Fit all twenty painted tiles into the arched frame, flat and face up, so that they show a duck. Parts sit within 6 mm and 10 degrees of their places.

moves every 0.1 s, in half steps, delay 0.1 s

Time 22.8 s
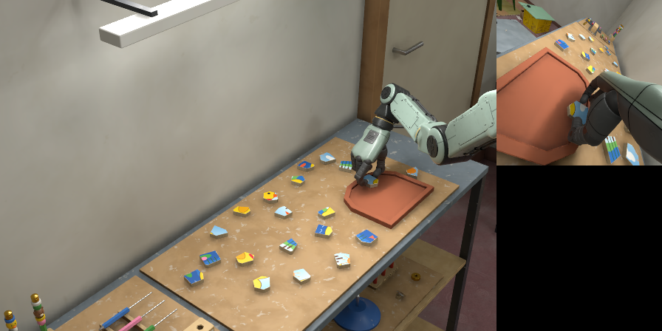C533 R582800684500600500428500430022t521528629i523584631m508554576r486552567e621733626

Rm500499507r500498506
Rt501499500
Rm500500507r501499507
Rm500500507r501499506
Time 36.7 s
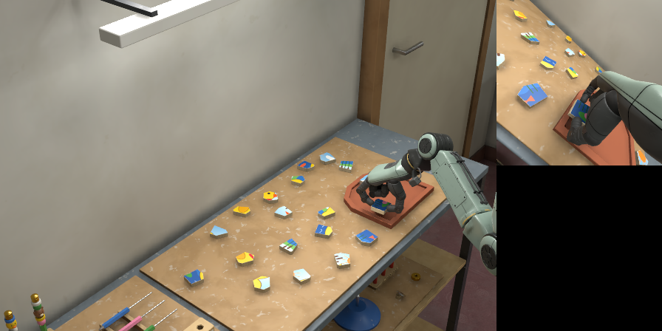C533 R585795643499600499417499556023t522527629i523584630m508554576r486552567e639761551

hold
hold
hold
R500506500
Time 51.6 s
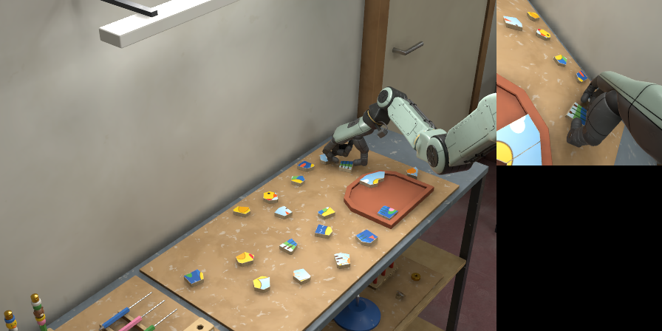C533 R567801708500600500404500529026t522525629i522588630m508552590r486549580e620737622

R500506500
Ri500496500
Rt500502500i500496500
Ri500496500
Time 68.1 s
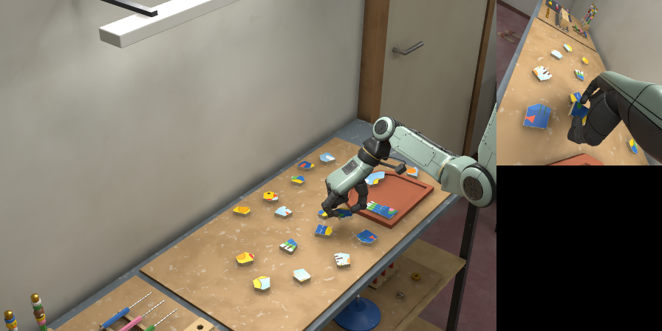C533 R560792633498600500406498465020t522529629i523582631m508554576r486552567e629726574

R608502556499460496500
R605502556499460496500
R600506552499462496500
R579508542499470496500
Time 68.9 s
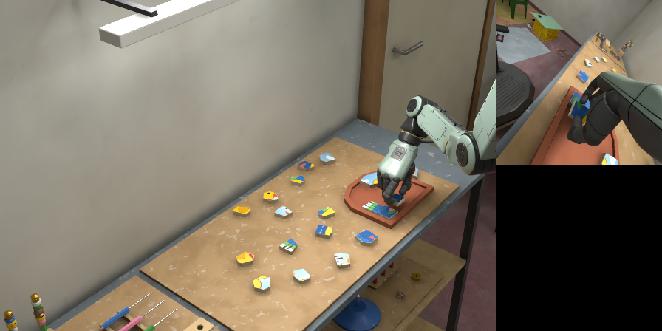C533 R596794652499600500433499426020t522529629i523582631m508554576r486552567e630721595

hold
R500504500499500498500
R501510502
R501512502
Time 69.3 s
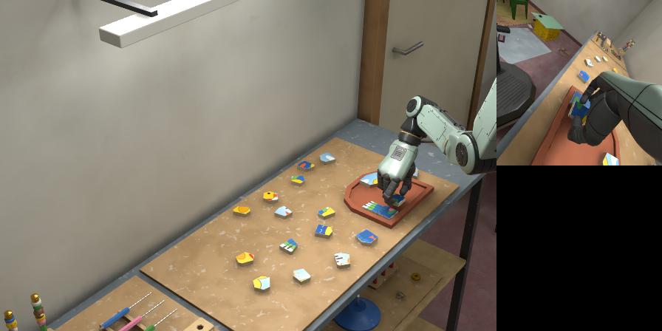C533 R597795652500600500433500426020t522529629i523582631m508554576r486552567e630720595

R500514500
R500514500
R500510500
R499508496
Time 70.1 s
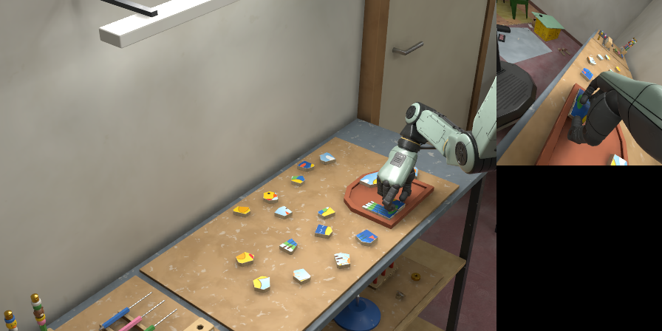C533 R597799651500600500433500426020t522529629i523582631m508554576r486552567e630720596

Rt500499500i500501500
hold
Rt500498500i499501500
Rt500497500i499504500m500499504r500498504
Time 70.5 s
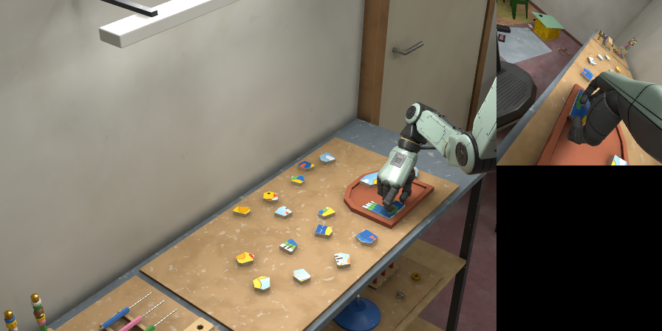C533 R597799651500600500433500426021t522529629i523583631m508554576r486552567e630720595

Rt500498500m500498508r500499506
Ri500502500m500498509r500499506
Rm500500508r500499506
Rm500500506r500498505
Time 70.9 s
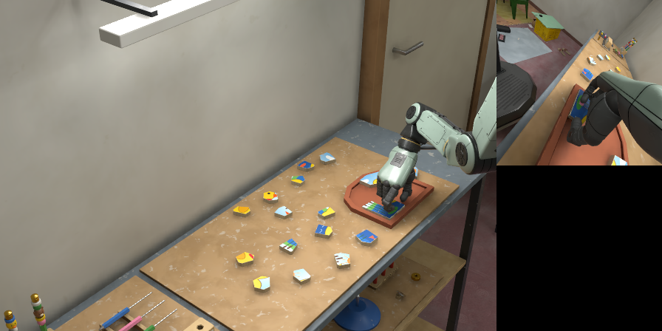C533 R597799651500600500433500426024t522526629i522586631m508552583r486551573e630720595

Rr500498505
Rm500500502
hold
R500498500
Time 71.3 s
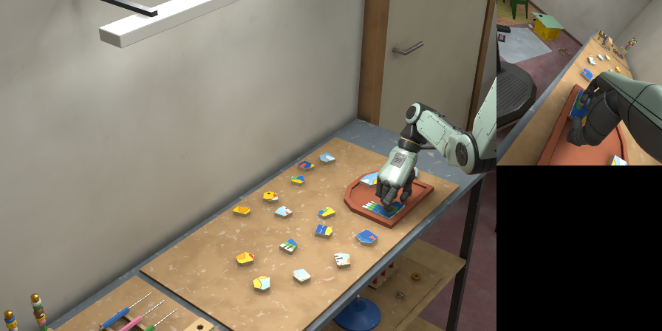C533 R597799651500600500433500426024t522526629i522586631m508552589r486548579e630720595

R500486500
R498476497t500499500i500501500
R484470484500504500500t499496501i499504500
R468470469500508500500
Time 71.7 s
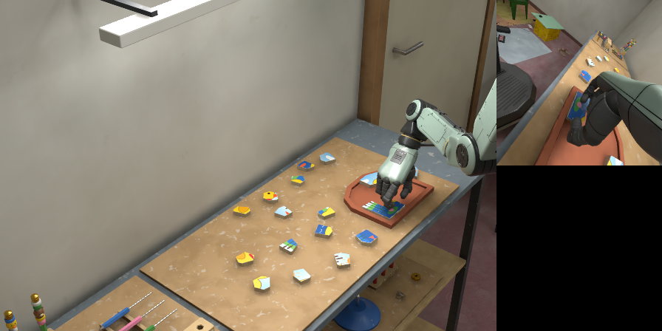C533 R596796650500600500432500426025t522526629i522587631m508552589r486548579e630721594

R449478452500514500500
R435488438500518500500t500499500
R431494434500520500500
R435496436498518501500
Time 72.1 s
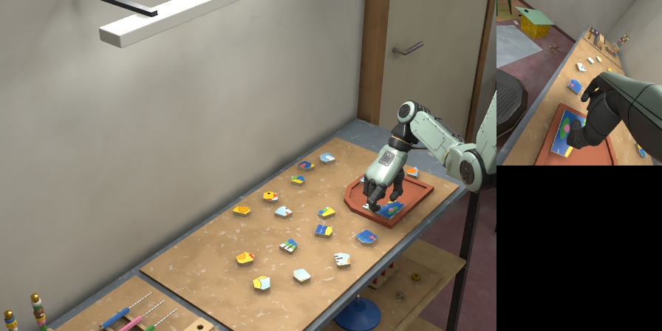C533 R584791639501600500424501435030t521522630i522590631m508552589r486548579e630724583

R447496449500514503500
R463498465500510503500
R482500481
hold
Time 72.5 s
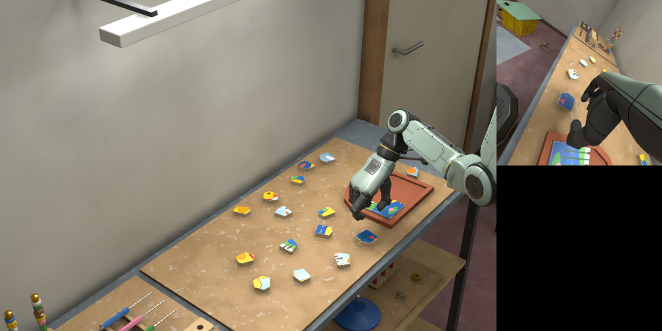C533 R574791629501600500419500442030t522522630i522590631m508552589r486548579e631726573

hold
hold
R498498501
hold
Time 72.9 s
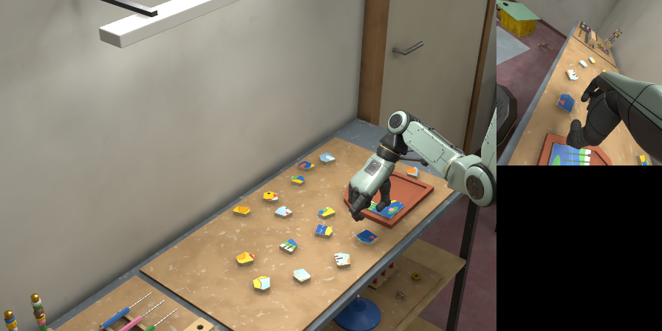C533 R574791628500600500418500442030t522522630i522590631m508552589r486548579e631726572

R500498500e500514497
Re502524496
Re500530497
Re500532500
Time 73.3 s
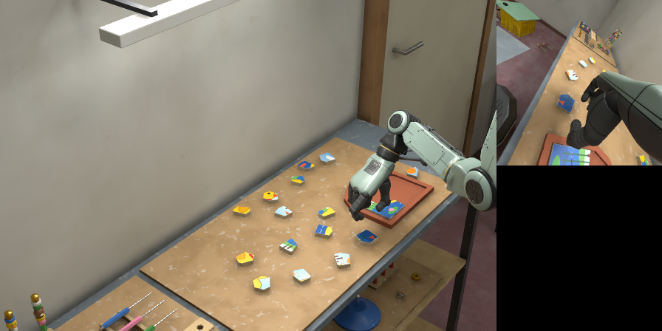C533 R574790629500600500418500442030t522522630i522590631m508552589r486548579e631729572

Re500538500
Re500540500
Re498540501
Re500538503
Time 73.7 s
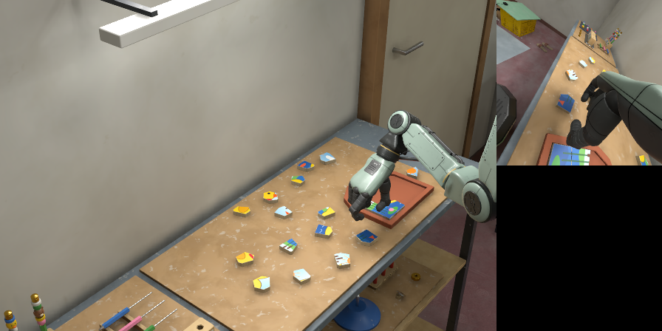C533 R574790628500600500418500442030t522522630i522590631m508552589r486548579e631737572

Re498536504
Re498532504
R500502500e498526504
Re500520503
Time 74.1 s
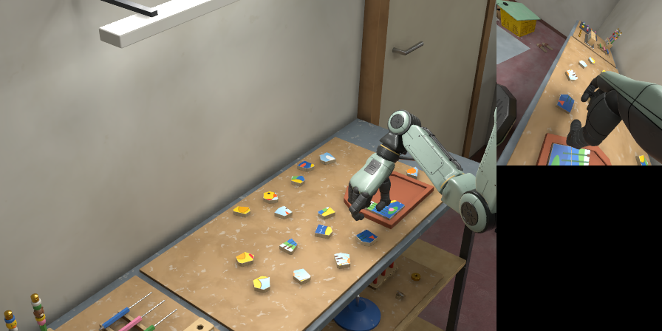C533 R574790629500600500418500442030t522522630i522590631m508552589r486548579e630745573

hold
Re500508500
hold
hold
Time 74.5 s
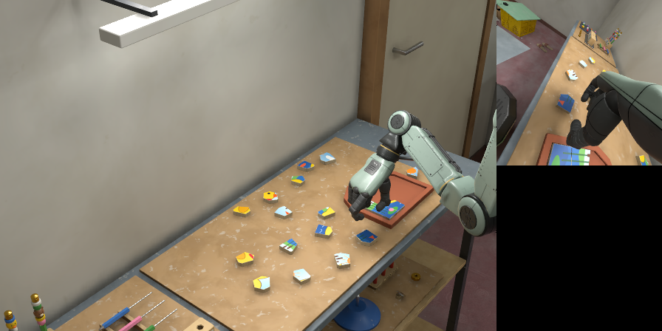C533 R574791628500600500418500442030t522522630i522590631m508552589r486548579e630748573

hold
R499502498500502500500
R488508489500504500500
R478514479500506500500
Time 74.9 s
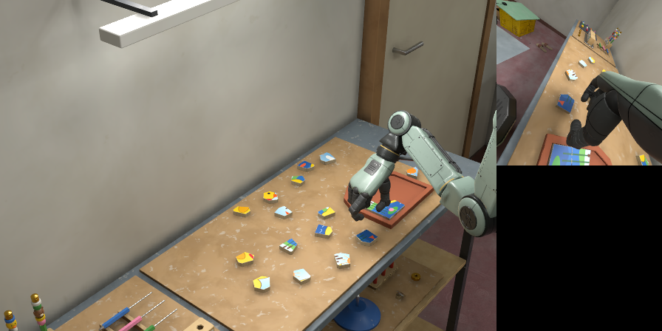C533 R573791628500600500418500443030t522522630i522590631m508552589r486548579e630748573

R474518474500506500500
R477518477500506500500
R488512486
R497504495501502502500
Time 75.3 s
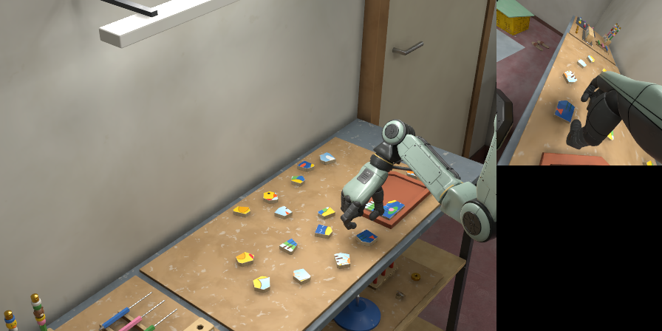C533 R568794623501600500415500447030t522522630i522590631m508552589r486548579e631749570

hold
R501498502500500500500
hold
R500502497
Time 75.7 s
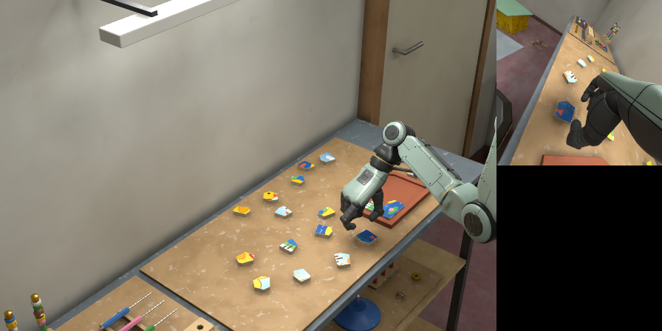C533 R568794623500600500415500447030t522522630i522590631m508552589r486548579e631749569

R508510487
R515518477
R514522478
R508524487
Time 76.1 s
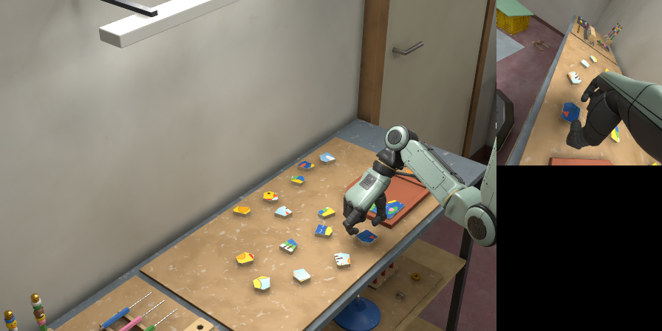C533 R570797620500600500415500447030t522522630i522590631m508552589r486548579e633749566

R504522495
R502520499t500502499i500499499
R500512500t501505499i501495499
R500506500
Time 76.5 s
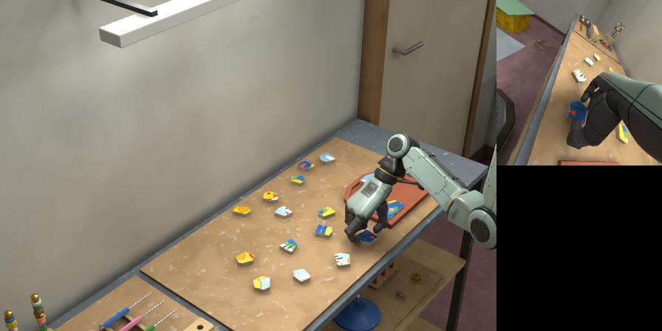C533 R571802619500600500415500447029t522523629i522589630m508552589r486548579e634749564

Ri501495500
Rt500504500i500495500
Rt500501500i500498500
Rt500503499i500497499m500500497r500500498
Rt500505498i501495498m500500496r500500496
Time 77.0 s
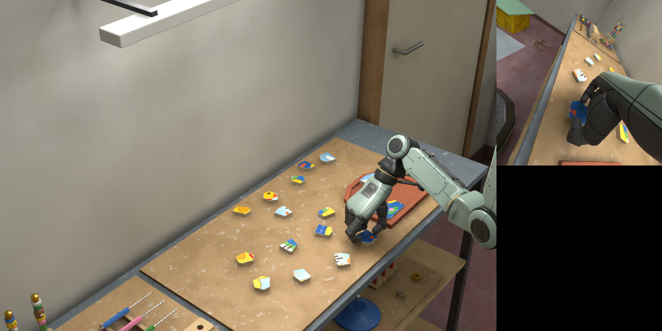C533 R571802619500600500415500447024t522526629i522585631m508552589r486548579e634749564

hold
R500500500t500507498i501493498m500500496r500500496
R499496498m500500496r500500497
R499490498m500500496r500500497
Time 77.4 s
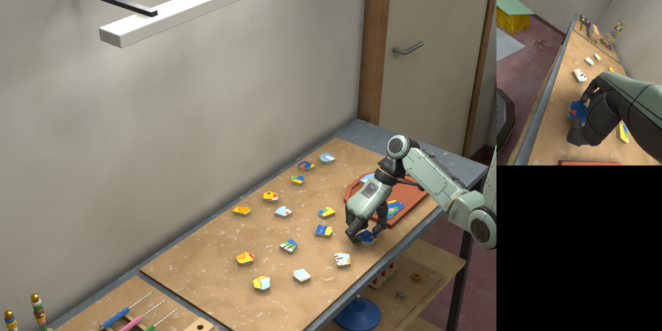C533 R571802619500600500415500447024t522526629i522586631m508552584r487548574e634749564

R500480500m500500496r500501497
R502470503500502500500
R514466520500512500500m500500496r500501497
R529470538500526500500
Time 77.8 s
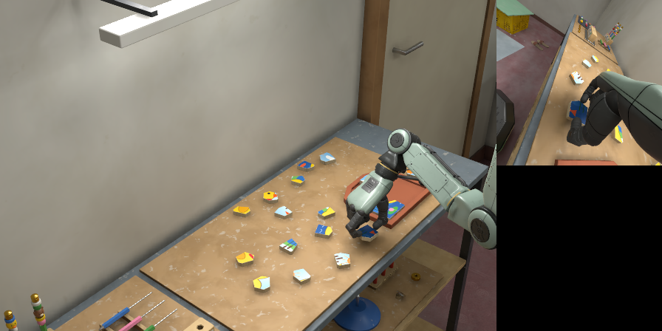C533 R571797619500600500414500448024t522526629i522586631m508552579r486549571e634749564

R548478561500542500500m500501497r500501497
R563486578500554500500
R568492586500560500500
R568494589502562499500r500501499
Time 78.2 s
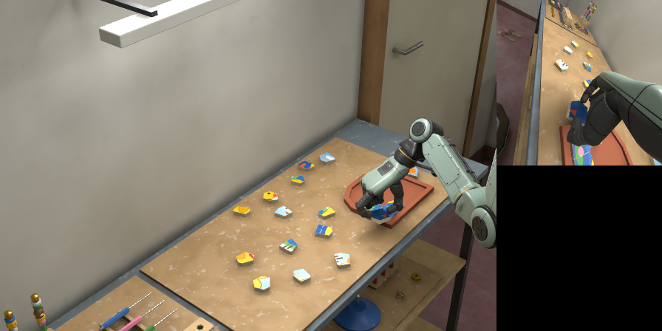C533 R583793634499600499402499481024t522526629i522586631m508553576r486550568e635750564

R567496588500560497500
R568500586500560497500
R569502588503562498500
R567502588503560498500
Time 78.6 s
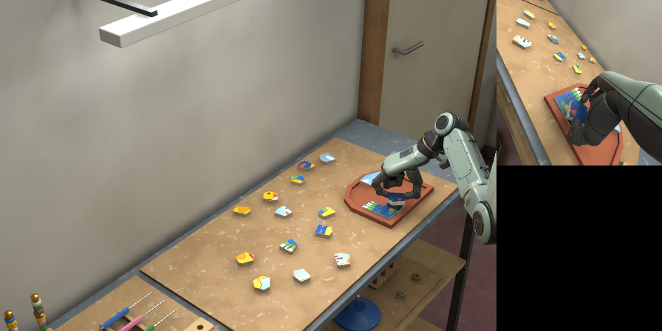C533 R598792653499600499404500527024t522526629i522586631m508553576r486551567e636749566

R565504586502558499500
R563506583502556499500
R551510565502546496500
R534510545503532498500
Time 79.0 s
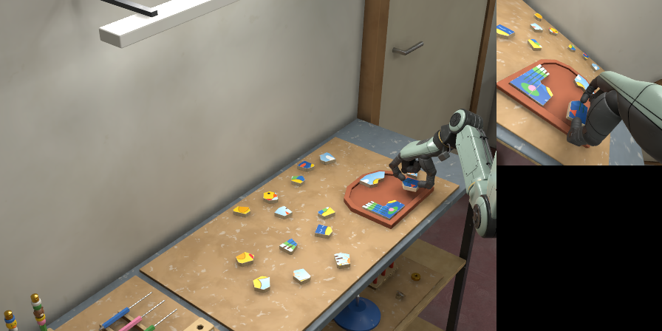C533 R612793671499600499424500564024t522526629i522586631m508553576r486551567e637749570

R518506522502516499500
R505502507502506499500
hold
R500500500
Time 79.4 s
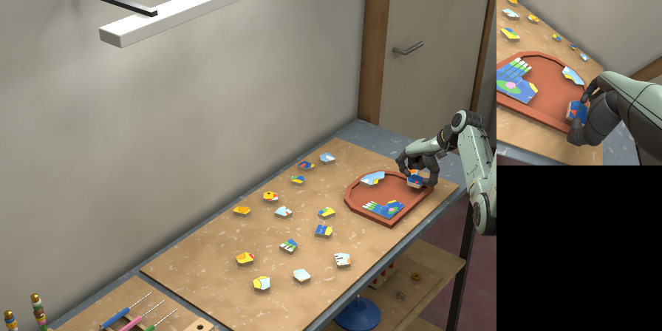C533 R615794675499600500431500573024t522526629i522586631m508553576r486551567e637749572

R500500500
R500504500
R500510497
R500512497
R500514500
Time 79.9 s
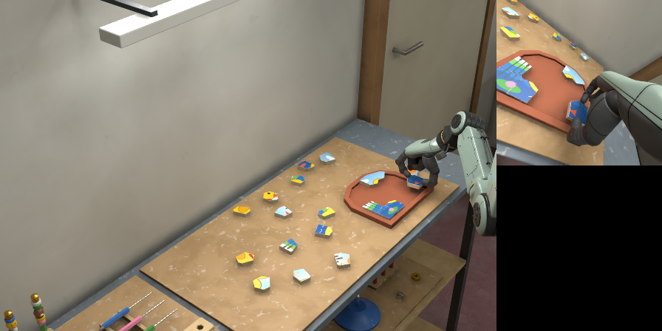C533 R615795675500600500431500573024t522526629i522586631m508553576r486551567e637749571

R500514500
R500512500
R503510500
R507510500
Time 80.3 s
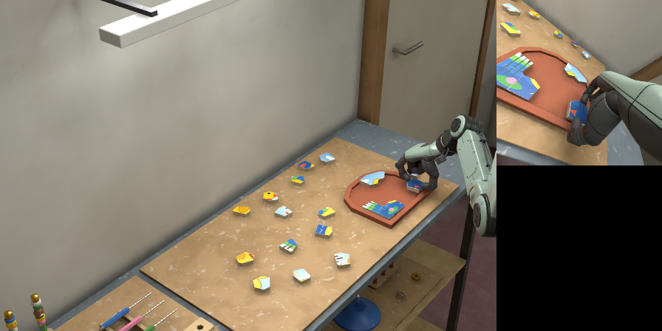C533 R615798675500600500431500573024t522526629i522586631m508553576r486551567e637749571

hold
R503502500t500505499i501495498
Rt500501500i500498500
R502500499t500499500i500501500
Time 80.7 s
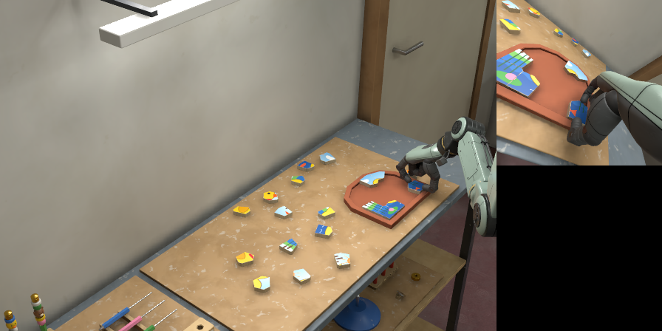C533 R616800675500600500431500572024t522526629i522586631m508553576r486551567e637749571

hold
Rt500498500i500501500
Rt500498500i500501500
Rt500497500i500503500
Rt500498500m500499503r500499503
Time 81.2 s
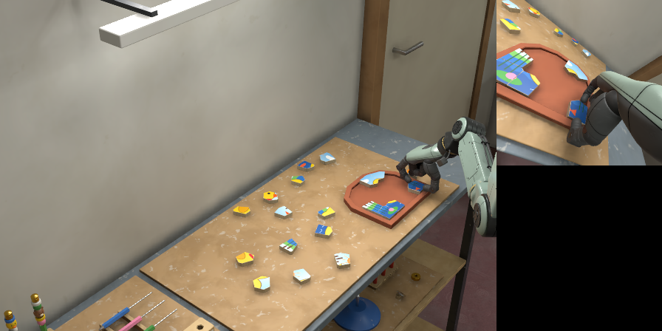C533 R617800675500600500431500573026t522525629i522587631m508553576r486551567e637749571

Rm500500507r500498507
Rm500500507r500498509
Rm500500507r500498508
Rm500500506r500499505
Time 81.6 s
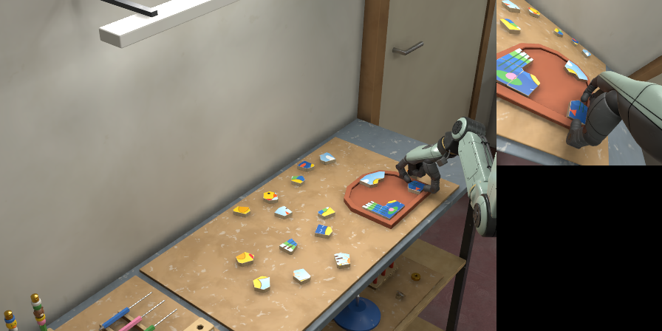C533 R617800675500600500431500573029t522523629i522590631m508553582r487549574e637749571

Rm500499505r500500503
Rm500500504
Rr500500501
R500498500
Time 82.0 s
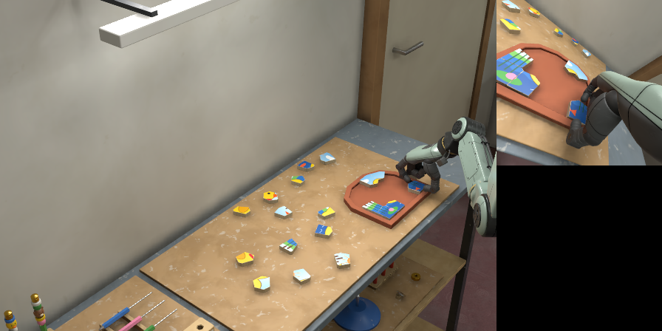C533 R617800675500600500431500573029t522523629i522590631m508552589r486549579e637749571

R500488500
R497474502
R480468517500502500500
R460468533500504500500
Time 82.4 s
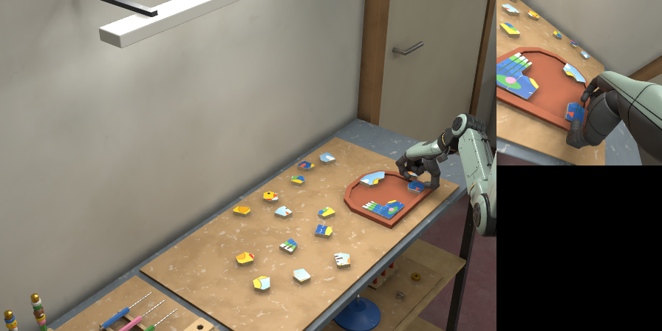C533 R616796676500600500431500573029t522523629i522590631m508553590r487548579e637749571

R436476552500506500500
R417484566500510500500
R409490572500510500500
R409494572500510500500
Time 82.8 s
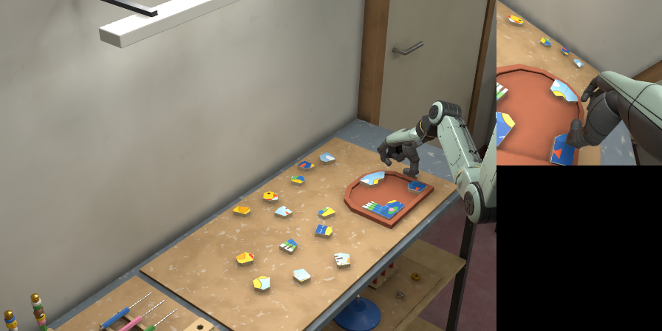C533 R601792688500600499436501577029t522523629i522590631m508553590r487548579e635747582

R410496573503510500500
R408498575503510500500
R408502575501510502500
R410504573503510500500
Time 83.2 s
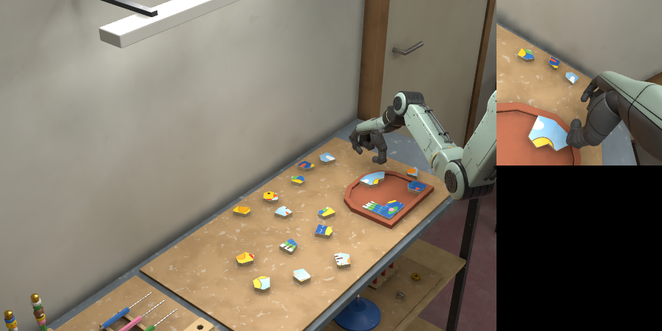C533 R581791704501600499442501581029t522523629i522590631m508553590r487548579e626741598

R417504566503510500500
R423506561503510500500
R436510552503508500500
R450514540503506500500
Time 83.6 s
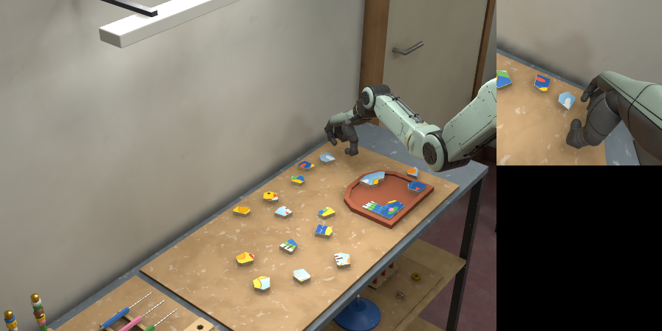C533 R563792719501600499448501585029t522523629i522590631m508553590r487548579e615730614

R470512524
R490506510
hold
hold
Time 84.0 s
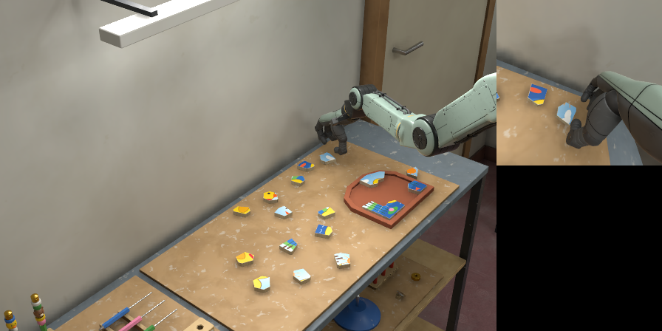C533 R557795723501600500449501586029t522523629i522590631m508553590r487548579e610723622

R489508491
R477520485
R478526486
R487524492
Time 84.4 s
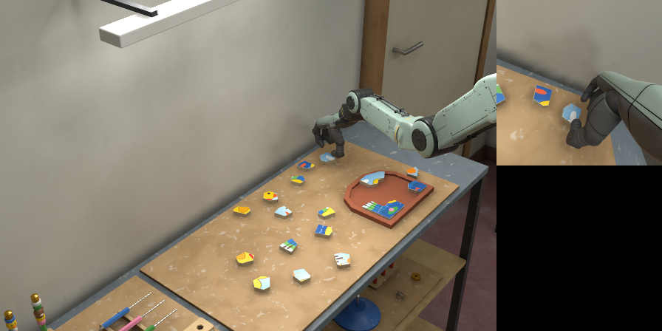C533 R554797721501600500449500586029t522523629i522590631m508553590r487548579e609724621

R495520496
R500518500t500501500i500499500
R500512500t500504500i500496500
R500506500
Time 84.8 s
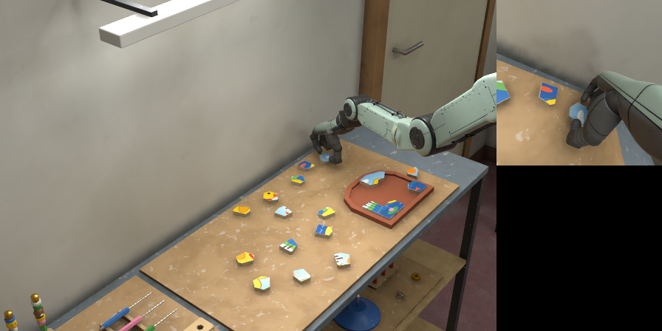C533 R553802720501600500449500586029t522524629i522589631m508553590r487548579e608723621

Rt500505500i500496500
R500500500t500504500i501494500
hold
Rt500500499i500498499
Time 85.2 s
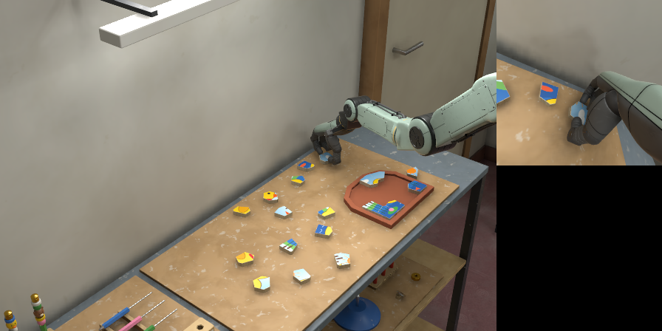C533 R553802720501600500449500586023t522527630i522585632m508553590r487548579e607722621

Rt500502498i500496497m500500498r500500498
Rt501505498i501494497m500499496r500500496
hold
R500494500t500506498i501493498m500500496r500500496
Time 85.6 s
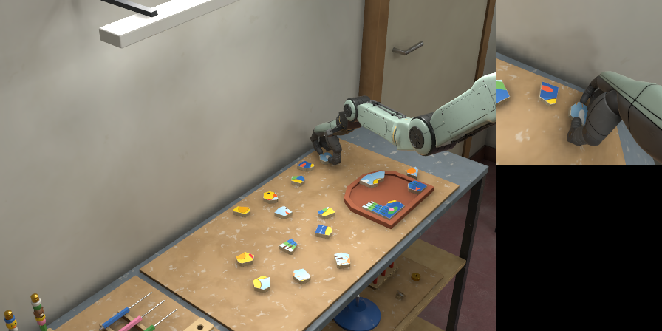C533 R553802720501600500449500586023t522527629i522585631m508552587r487548577e607722621

R500488500m500500496r500500497
R500480500m500500496r500500497
R502472499m500500496r500501497
R505468489498488501500
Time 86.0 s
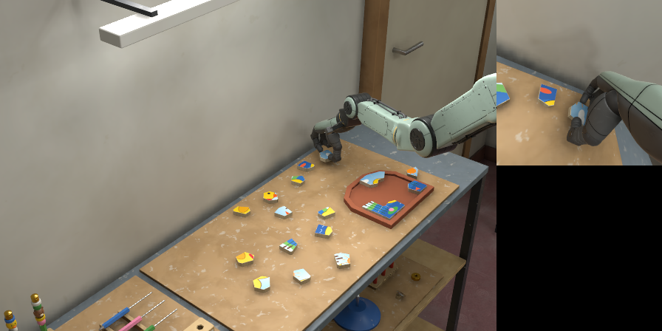C533 R553799720501600500449500586023t523527629i522585631m508552582r487548573e608723621

R511468478498472501500m500500496r500501497
R517476466500456500500
R522486458500446500500m500501497r500501497
R525494453498442501500
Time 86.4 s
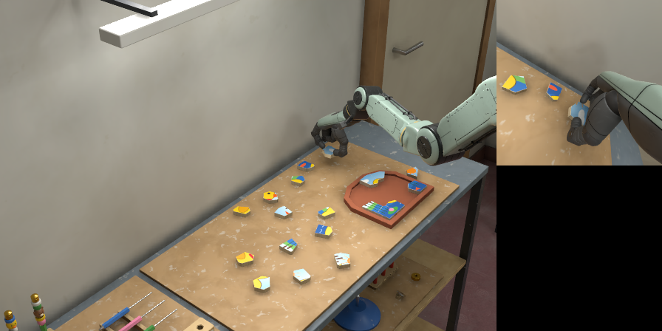C533 R556793715501600501430500571023t522527629i522585631m508552578r487550569e612727617

R525496448498438501500
R526496447498434501500m500501499r500501499
R526496447498434501500
R526498447497434500500
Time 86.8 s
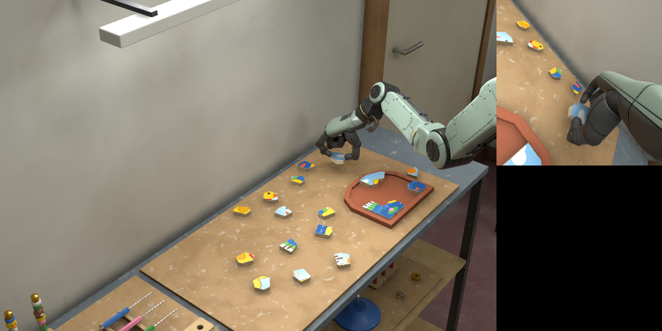C533 R561792703500600501405500531023t522527629i522585631m508554576r486551567e618730616

R528500449497434500500
R526500450497434500500
R525502448497434500500
R526502447497436500500
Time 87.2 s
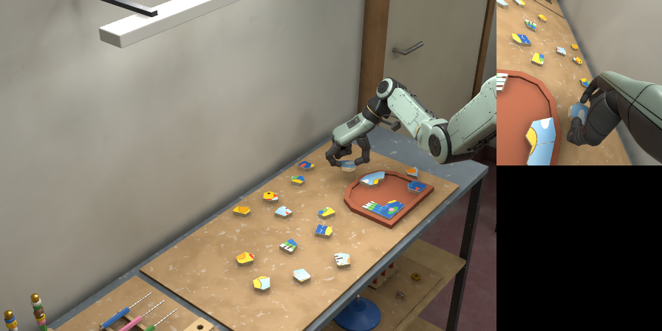C533 R567792692500600501402500482024t522527629i522585631m508554576r486551567e620728619

R526502447497436500500
R526502447499436498500
R526506450499436498500
R522508458497446500500
